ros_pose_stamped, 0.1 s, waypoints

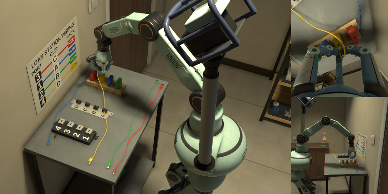R 566 -180 108, 5 3 -100, 51 -86 0, 2, tips 0 -7 131, 8 6 133, -10 4 134. Base. Camera -127 1180 1435, 22 -67 -70, -93 -36 5
pose: {position: {x: 0.5661, y: -0.1801, z: 0.1075}, orientation: {x: -0.964, y: -0.266, z: -0.027, w: 0.008}}
gripper: {position: 0.0023}
thumb: {thumb_x: 0.0000, thumb_y: -0.0071, thumb_z: 0.1313}
index: {index_x: 0.0079, index_y: 0.0056, index_z: 0.1331}
middle: {middle_x: -0.0096, middle_y: 0.0044, middle_z: 0.1338}
base: {forward: 0.0000, left: 0.0000, turn_left: 0.000}

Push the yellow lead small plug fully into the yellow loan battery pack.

pose: {position: {x: 0.5668, y: -0.1797, z: 0.1073}, orientation: {x: -0.967, y: -0.253, z: -0.020, w: 0.004}}
gripper: {position: 0.0000}
thumb: {thumb_x: 0.0000, thumb_y: -0.0005, thumb_z: 0.1268}
index: {index_x: -0.0021, index_y: -0.0014, index_z: 0.1251}
middle: {middle_x: 0.0014, middle_y: -0.0016, middle_z: 0.1247}
base: {forward: 0.0000, left: 0.0001, turn_left: 0.000}
